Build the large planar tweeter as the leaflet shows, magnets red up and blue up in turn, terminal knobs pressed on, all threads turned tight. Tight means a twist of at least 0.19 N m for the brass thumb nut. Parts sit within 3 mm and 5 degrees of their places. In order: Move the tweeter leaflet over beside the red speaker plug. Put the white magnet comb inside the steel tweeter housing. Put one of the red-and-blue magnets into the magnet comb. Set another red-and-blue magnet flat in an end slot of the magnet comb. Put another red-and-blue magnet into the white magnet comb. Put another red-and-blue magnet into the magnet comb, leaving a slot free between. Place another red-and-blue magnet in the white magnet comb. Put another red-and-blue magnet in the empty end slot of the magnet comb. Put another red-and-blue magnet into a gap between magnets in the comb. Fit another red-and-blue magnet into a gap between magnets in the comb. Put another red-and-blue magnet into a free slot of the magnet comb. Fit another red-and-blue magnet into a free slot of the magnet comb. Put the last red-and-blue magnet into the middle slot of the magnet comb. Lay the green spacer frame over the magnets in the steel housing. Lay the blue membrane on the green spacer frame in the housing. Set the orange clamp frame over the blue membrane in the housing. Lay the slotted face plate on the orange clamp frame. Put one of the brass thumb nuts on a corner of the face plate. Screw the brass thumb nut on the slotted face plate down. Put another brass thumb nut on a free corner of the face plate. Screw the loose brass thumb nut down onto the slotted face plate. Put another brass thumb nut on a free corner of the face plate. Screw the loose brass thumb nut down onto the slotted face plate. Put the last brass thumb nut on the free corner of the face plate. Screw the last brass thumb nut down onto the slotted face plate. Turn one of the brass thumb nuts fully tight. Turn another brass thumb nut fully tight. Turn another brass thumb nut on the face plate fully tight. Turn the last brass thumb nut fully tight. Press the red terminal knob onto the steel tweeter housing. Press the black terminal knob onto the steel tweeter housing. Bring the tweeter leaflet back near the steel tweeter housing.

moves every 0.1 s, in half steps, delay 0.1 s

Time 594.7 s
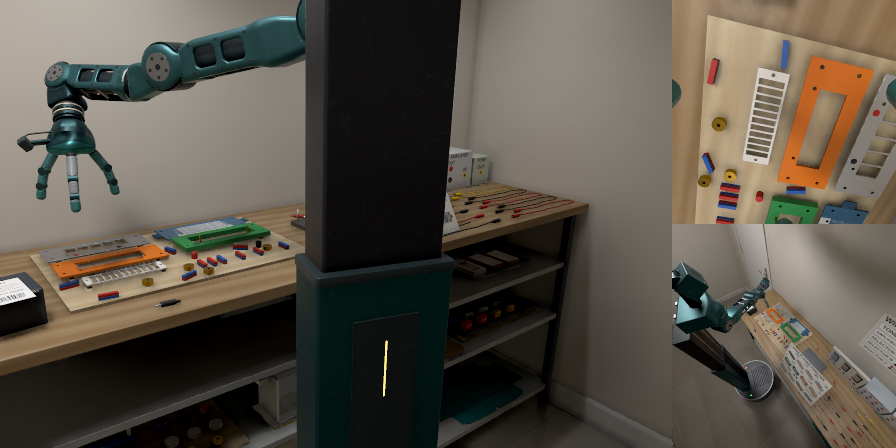C517 R366573537500600500464500593148t500416653i573542653m427542653e421506533

hold
E490499
E465496
E432493
E402489
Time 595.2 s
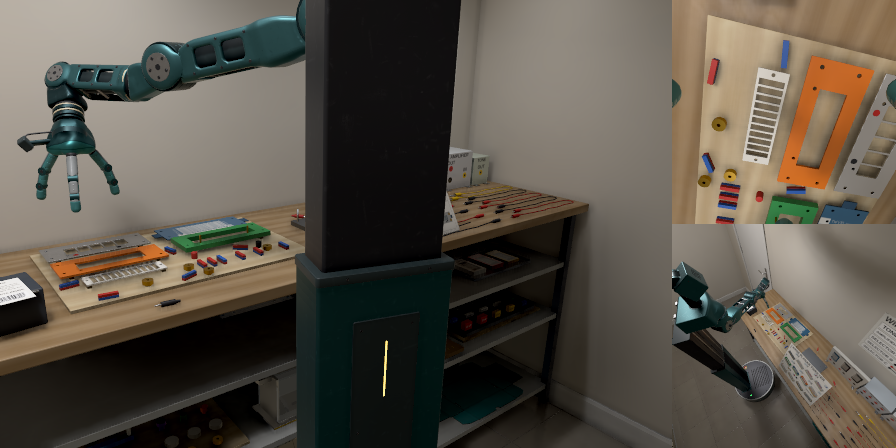C517 R366573537500600500464500593148t500416653i573542653m427542653e421506533

E385488
E386488
E406490
E440493
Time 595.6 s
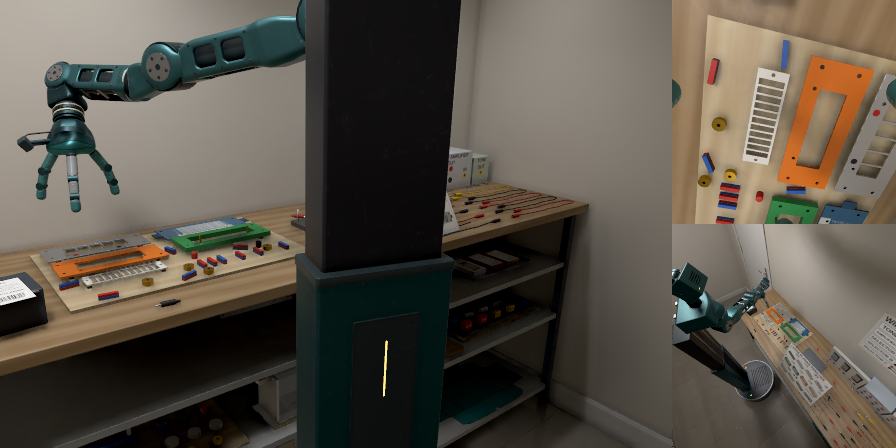C517 R366573537500600500464500593148t500416653i573542653m427542653e421506533

hold
hold
hold
hold
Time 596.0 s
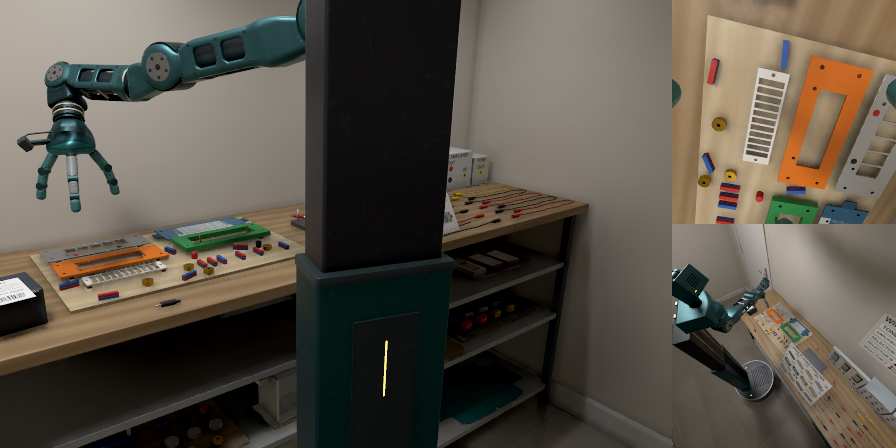C517 R366573537500600500464500593148t500416653i573542653m427542653e421506533

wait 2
R478482506503508510500t500502500i498499500m502499500
R457464514504520522500t500508500i494496500m506496500
R466460523500532524500t500512500i490494500m510494500
R486462529494540521500t500511500i490494500m510495500
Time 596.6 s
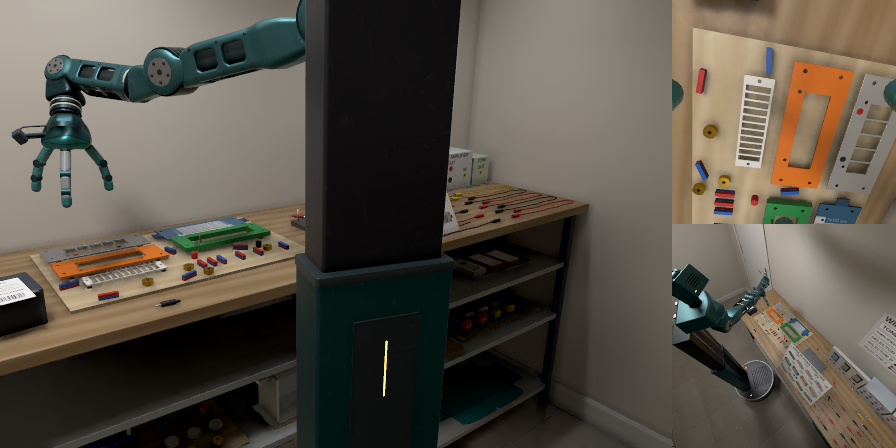C517 R359568539490599502474495596140t500422653i568539653m432539653e424514533

R499464534490544521500t500508500i491495500m509495500
R515466541486548519500t500505500i491495500m509495500
R553474556477556512500t500504500i491495500m509495500
R586482569472562504500t500506500i491495500m509495500
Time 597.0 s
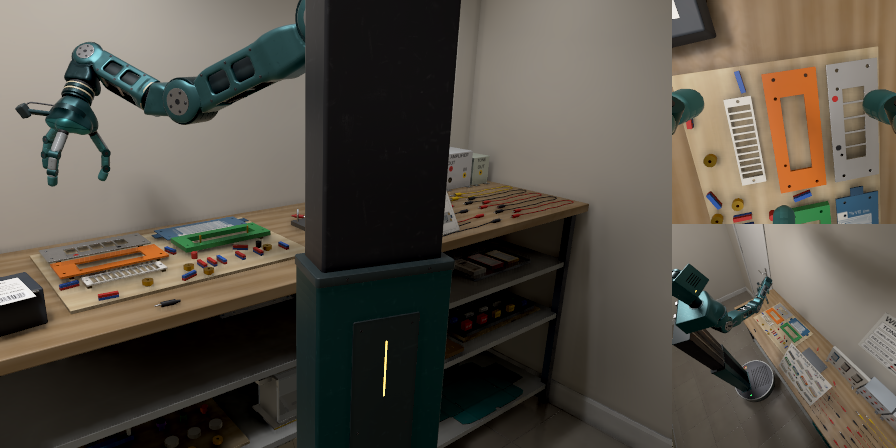C517 R359561546478597500504501600117t500432653i557533653m442533653e431524537

R602490574472558500500t500507500i491495500m509495500
R604490574474552498500t500508500i490494500m510494500
R600488572478548496500t500508500i490494500m510494500
R598486574479548494500t500508500i490494500m510494500
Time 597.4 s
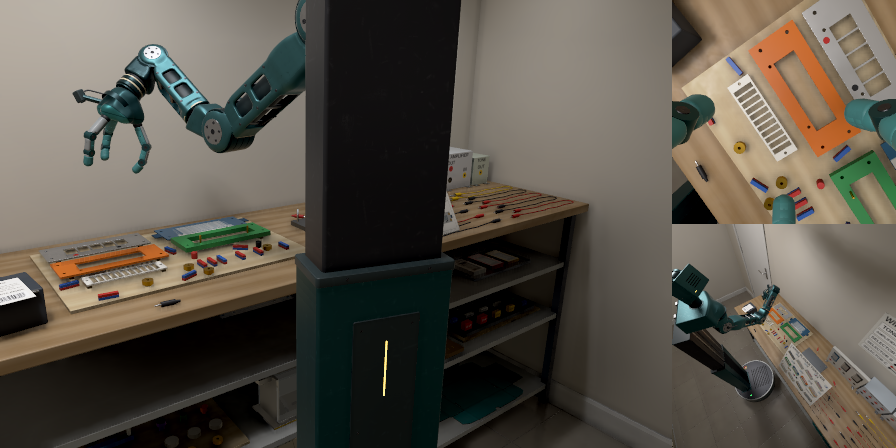C517 R382557563473596490549522585091t500441653i545526653m455526653e451541548

R596486574483546493500t500508500i490494500m510494500
R595486577485544493500t500508500i495497500m505497500
R595488579487544493500t500511500i496498500m504498500
R593490581489544493500t500512500
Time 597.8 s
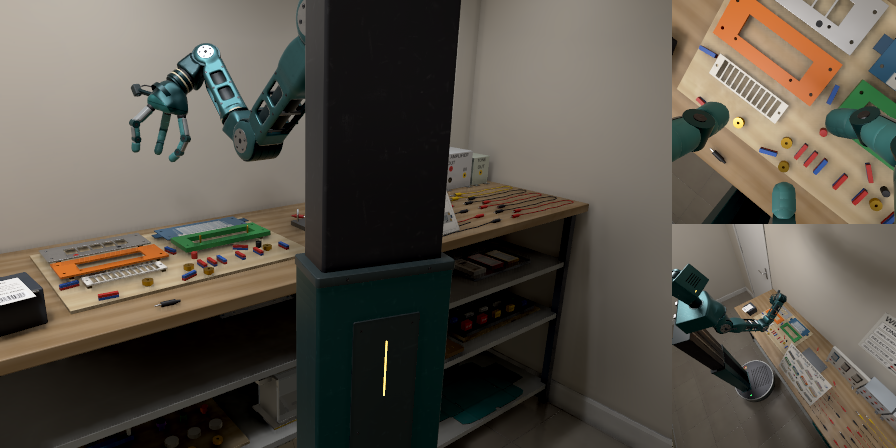C517 R403554579473596488575529560070t500451653i535520653m465520653e465545556

R591494581493542493500t500506498i489494497m511494497
R591494581495542492500t500502500i499499500m501499500
R591496579497540492500t500501500m499501500
R591496579497538490500
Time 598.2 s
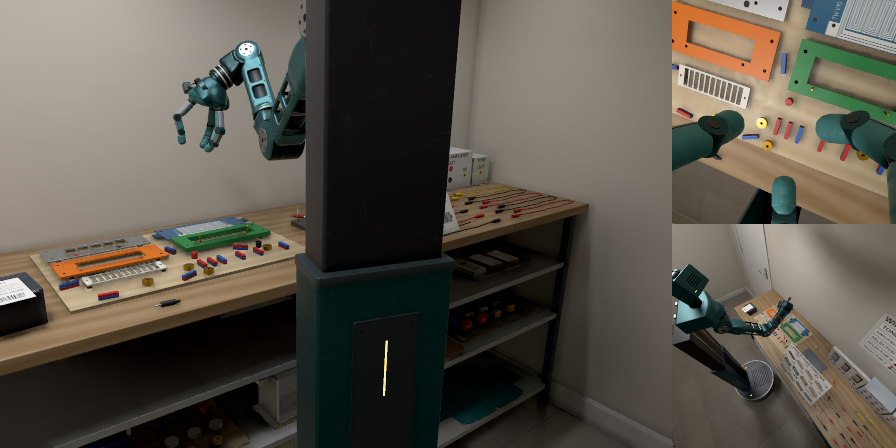C517 R423552597474596491591527531056t500460652i530517652m470517652e476544562

R595498579499538488500t500502500i502501500
R595500577501538488500t500501500
R596502572501536486500
R598502568501536484500
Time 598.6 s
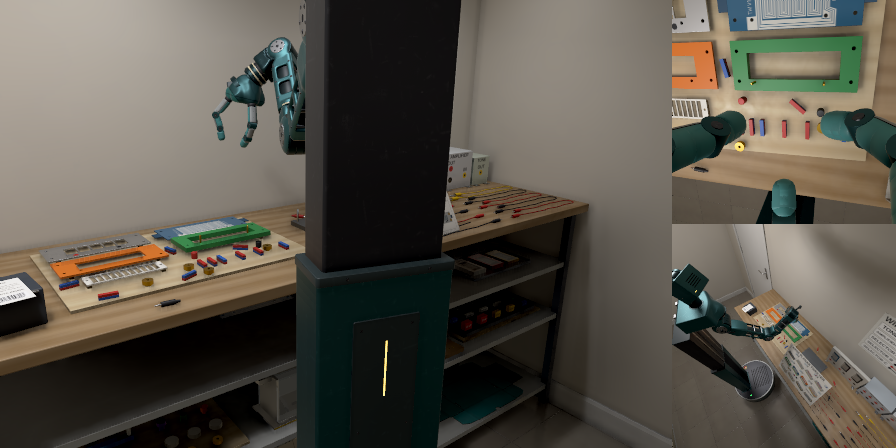C517 R444552614480598496598520503059t500462652i533519653m467519652e486542568

R600502566503534484500
R603502562501532482500
R607502557500532480500
R609502551498532478500
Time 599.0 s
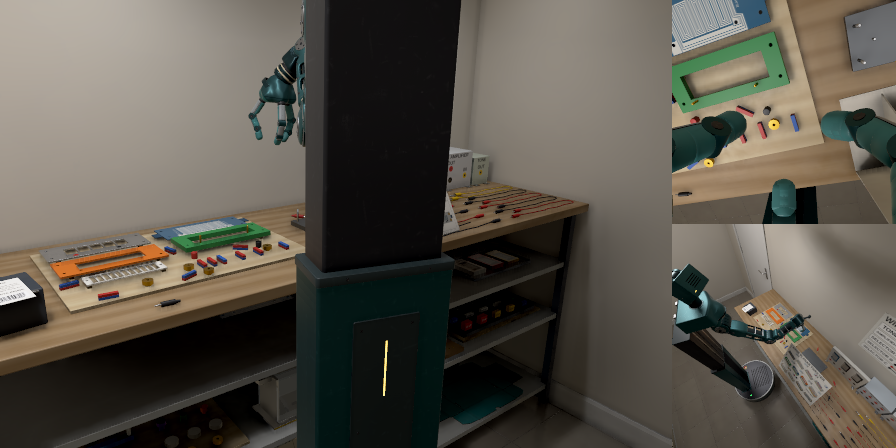C517 R467553628492600499597507478060t500462652i533519653m467519652e494537574

R610502545496532478500
R614502539494530476500
R615500531492530475500
R616496523488530475500
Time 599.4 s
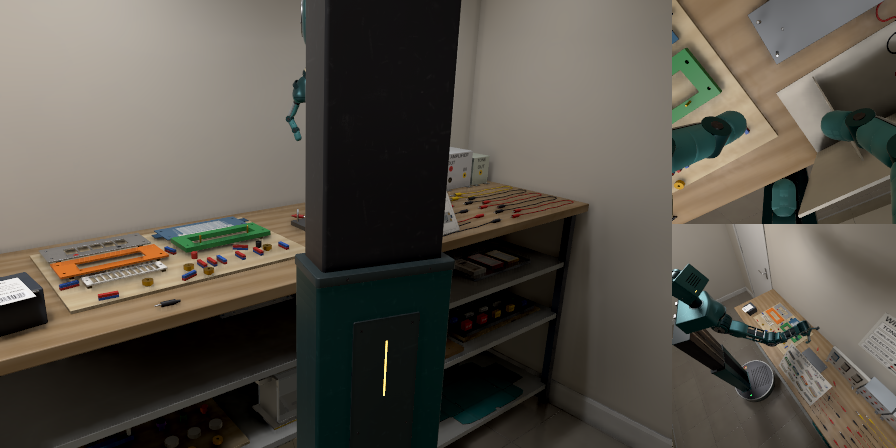C517 R492553637508600495589490456060t500462652i533519653m467519652e503530578

R618494516484532475500
R619492510480534476500
R619490506476536476500
R607488509478534478500
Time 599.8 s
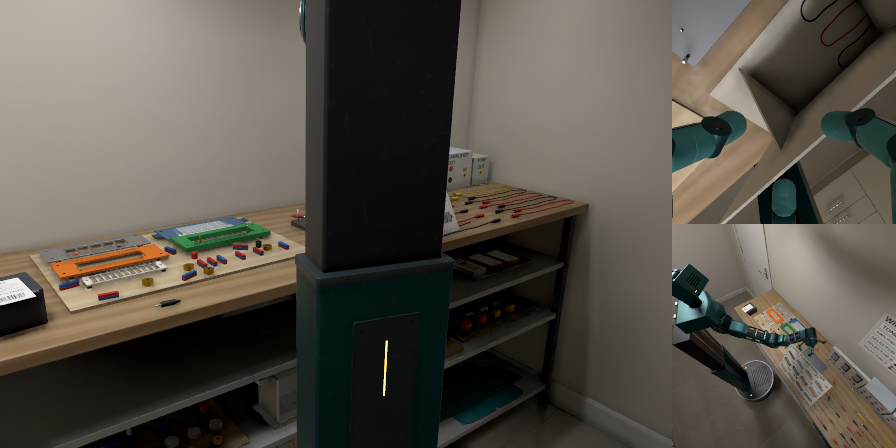C517 R519552640522595477572468438060t500462652i533519653m467519652e512518584

R580488516489528483500
R550492518497520488500
R521496510502510494500
hold
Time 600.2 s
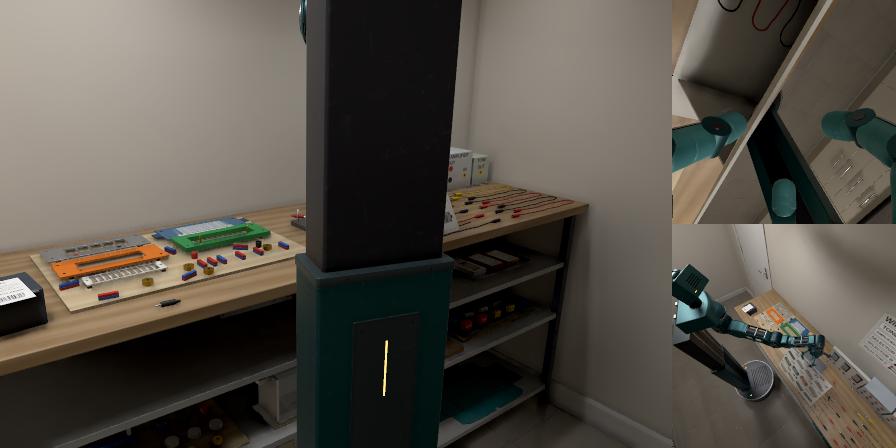C517 R535550642526589464555455429060t500462652i533519653m467519652e516505588

hold
hold
hold
hold
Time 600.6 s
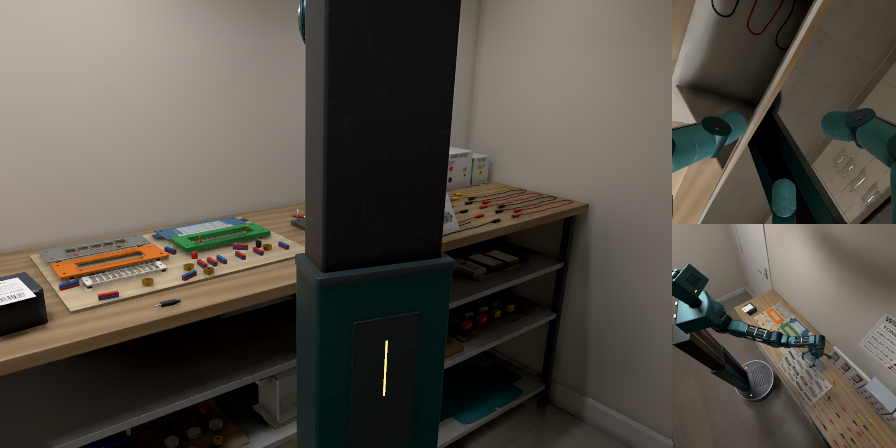C517 R534550642527590464554455429060t500462652i533519653m467519652e516506587

B500500508
B500500524
R496500500 B500500543
B500500555
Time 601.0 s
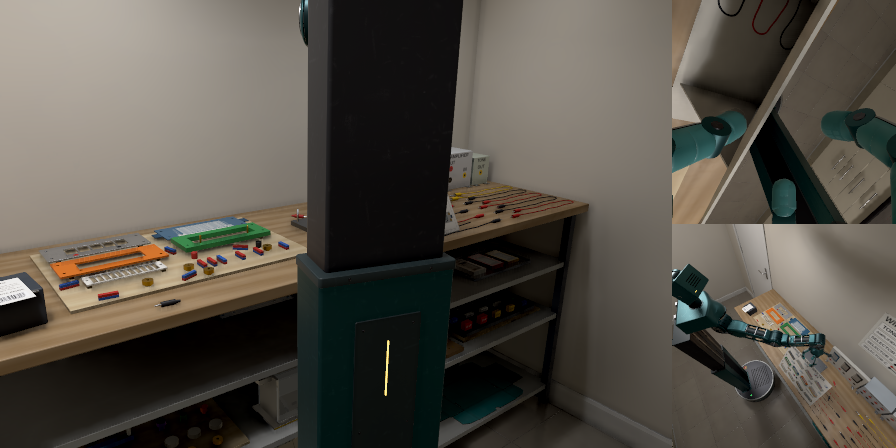C517 R528550644528590466558456431060t500462652i533519653m467519652e509506588

B500500557
R496498500 B500500550
B500500535
R506500499 B499500517
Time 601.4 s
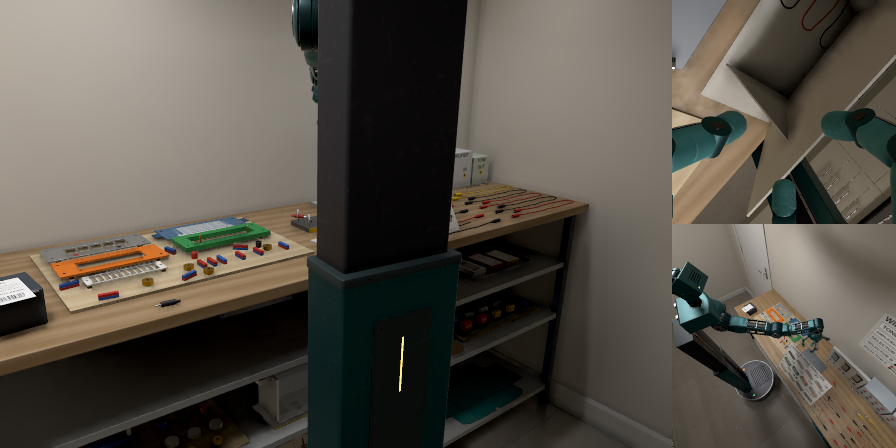C517 R501550645534590471568455442060t500462652i533519653m467519652e494506587

R508500499500500500500 B493500512
B482500524
B470499542
R499494492 B461498555
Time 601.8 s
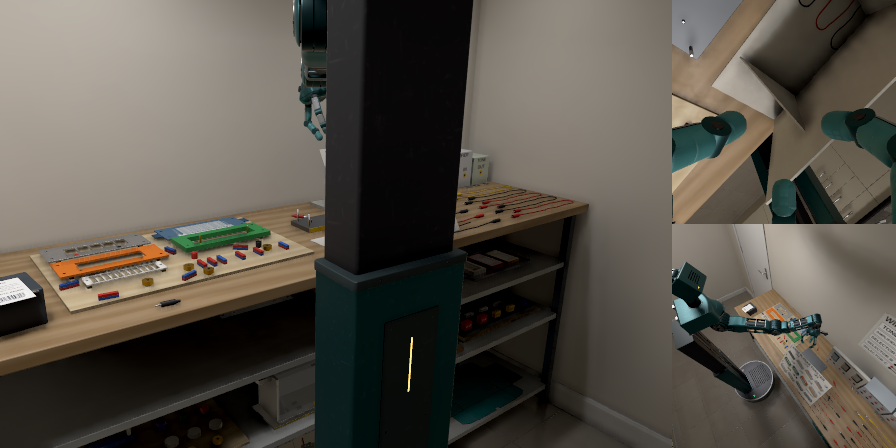C517 R495551641536589472571455446060t500462652i533519653m467519652e491506580

R498492489 B458498558
B461498554
B470499543
B482499525
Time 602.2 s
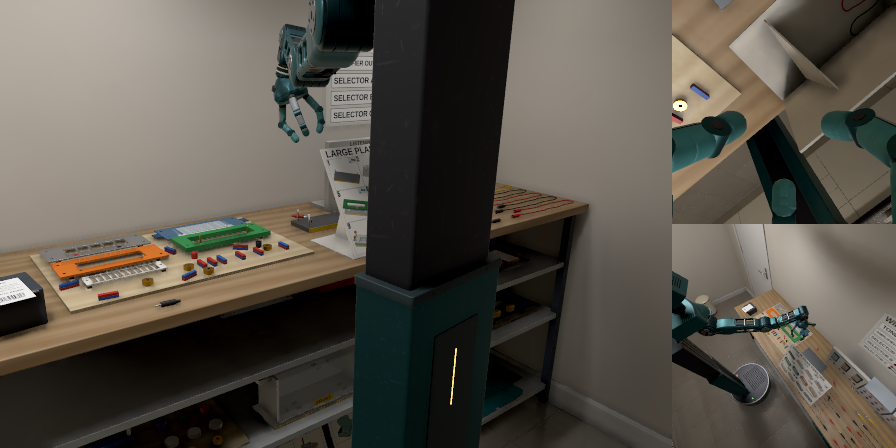C517 R481549623539590479579456457060t500462652i533519653m467519652e487506566

R499508513 B495500504
B506500486
R496504505 B513499469
R499502502 B519499455
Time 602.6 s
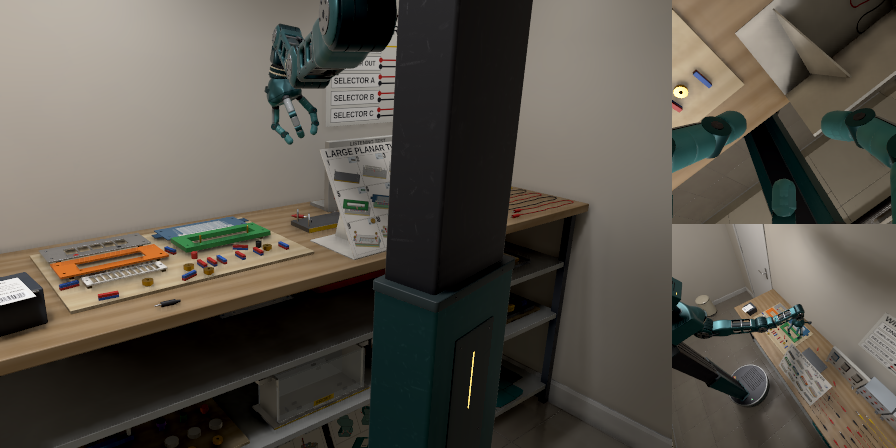C517 R481550621540589480579455459060t500462652i533519653m467519652e488506565

B524499445
R506500502 B527498437
B529498430
B530498431
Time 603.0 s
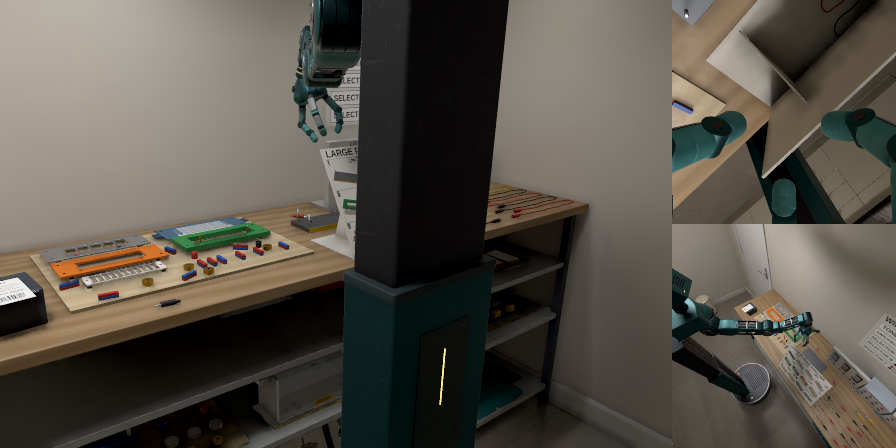C517 R502550634535589473571455445060t500462652i533519653m467519652e500506578

B529498435
B525498440
B521499450
B516499464
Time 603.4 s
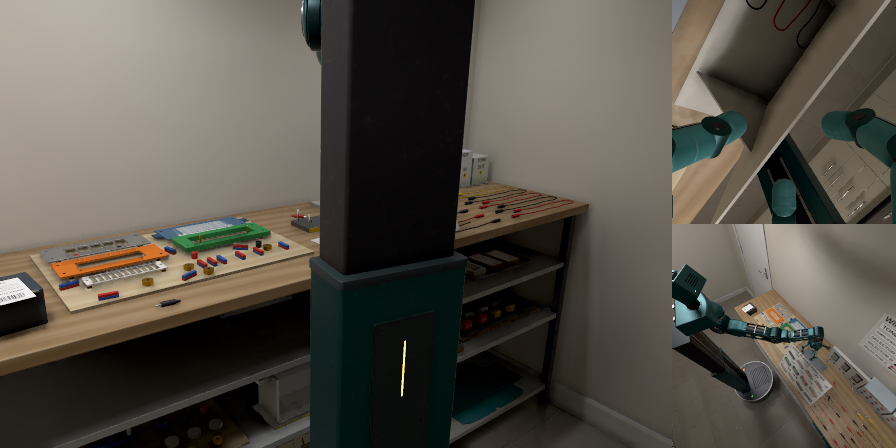C517 R527550645529589466559455433060t500462652i533519653m467519652e513506589

B509499479
R496498498
hold
hold
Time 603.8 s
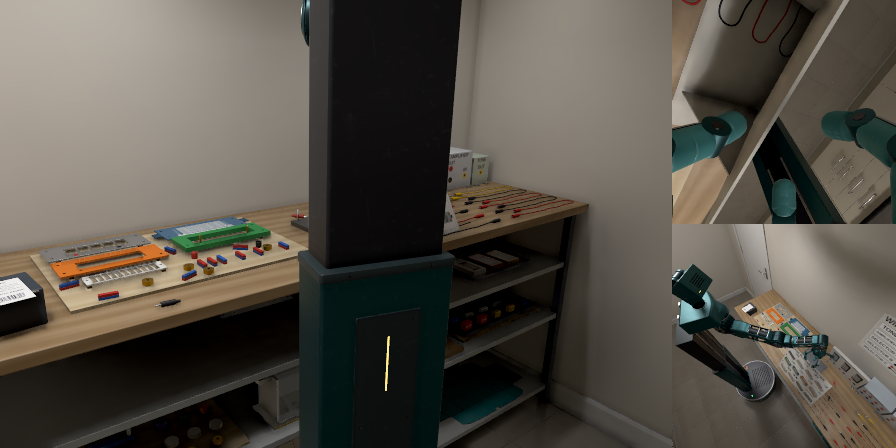C517 R533550647527589465555455430060t500462652i533519653m467519652e515506591

hold
hold
hold
hold
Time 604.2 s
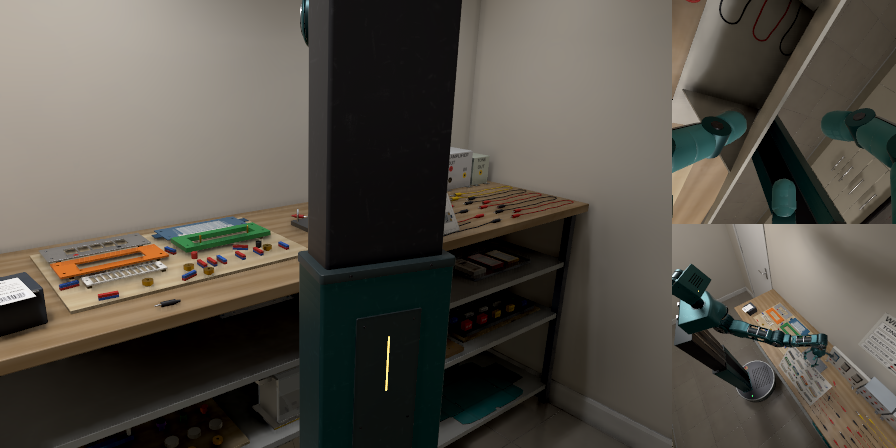C517 R533550646528589465555455430060t500462652i533519653m467519652e515506591

hold
hold
R498516494 B500500500
R495532492500498500500
